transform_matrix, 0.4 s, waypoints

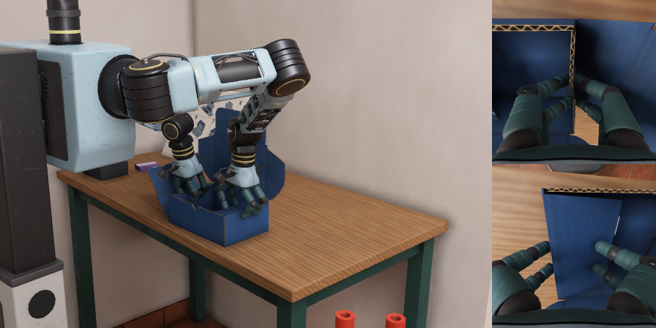R 454 -102 66, 1 9 -100, 6 99 9, 54, tips 19 -35 118, 19 35 118, -19 36 118, -19 -36 118. L 472 93 52, 21 -1 -98, 8 100 0, 0, tips 18 3 127, 19 -11 127, -19 -6 126, -19 8 127. Base. Camera -605 -1077 611, 71 64 -28, 67 -74 0
right matrix: -0.998 0.057 0.008 0.454 0.058 0.995 0.086 -0.102 -0.003 0.086 -0.996 0.066; gripper: 0.054; thumb: 0.019 -0.035 0.118; index: 0.019 0.035 0.118; middle: -0.019 0.036 0.118; ring: -0.019 -0.036 0.118
left matrix: -0.974 0.079 0.210 0.472 0.078 0.997 -0.015 0.093 -0.211 0.002 -0.978 0.052; gripper: 0.000; thumb: 0.018 0.003 0.127; index: 0.019 -0.011 0.127; middle: -0.019 -0.006 0.126; ring: -0.019 0.008 0.127
base: 0.000 0.000 0.000

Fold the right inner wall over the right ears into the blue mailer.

right matrix: -0.998 0.058 0.000 0.455 0.058 0.998 -0.025 -0.109 -0.001 -0.025 -1.000 0.045; gripper: 0.047; index: 0.019 0.028 0.113; middle: -0.019 0.028 0.113; ring: -0.019 -0.035 0.118
left matrix: -0.975 0.080 0.206 0.472 0.078 0.997 -0.016 0.093 -0.206 0.001 -0.979 0.049; thumb: 0.019 -0.009 0.121; index: 0.019 0.001 0.122; middle: -0.019 0.004 0.120; ring: -0.019 -0.003 0.122
